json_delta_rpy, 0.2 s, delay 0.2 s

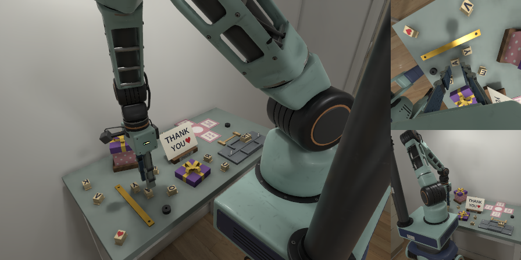R 383 145 889, -1 -1 -100, 99 -15 0, 31. Base. Camera -98 383 1358, 63 -58 -51, -69 -73 -3

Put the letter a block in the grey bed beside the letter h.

{}
